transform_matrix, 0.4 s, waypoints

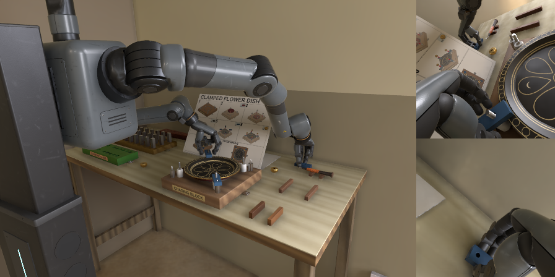R 707 -457 16, 0 -1 -100, 99 -10 0, 19, tips 17 28 123, 25 64 124, 6 63 124, -13 41 58. L 517 -119 84, -1 0 -100, -59 81 0, 36, tips 17 -20 124, 26 -73 125, 6 -73 124, -13 -40 67. Base. Camera -411 -659 469, 83 48 -29, 49 -87 -4
right matrix: 0.101 0.995 0.004 0.707 0.995 -0.101 -0.005 -0.457 -0.005 0.004 -1.000 0.016; gripper: 0.019; thumb: 0.017 0.028 0.123; index: 0.025 0.064 0.124; middle: 0.006 0.063 0.124; ring: -0.013 0.041 0.058
left matrix: -0.811 -0.586 -0.007 0.517 -0.586 0.811 0.000 -0.119 0.006 0.004 -1.000 0.084; gripper: 0.036; thumb: 0.017 -0.020 0.124; index: 0.026 -0.073 0.125; middle: 0.006 -0.073 0.124; ring: -0.013 -0.040 0.067
base: 0.000 0.000 0.000

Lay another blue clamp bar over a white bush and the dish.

right matrix: 0.106 0.994 -0.004 0.673 0.994 -0.106 -0.003 -0.449 -0.003 -0.004 -1.000 0.062; gripper: 0.004; thumb: 0.019 0.042 0.119; index: 0.024 0.056 0.122; middle: 0.006 0.056 0.121; ring: -0.013 0.042 0.058
left matrix: -0.818 -0.575 -0.004 0.516 -0.575 0.818 -0.004 -0.119 0.006 -0.001 -1.000 0.134; index: 0.025 -0.073 0.125; ring: -0.013 -0.040 0.066
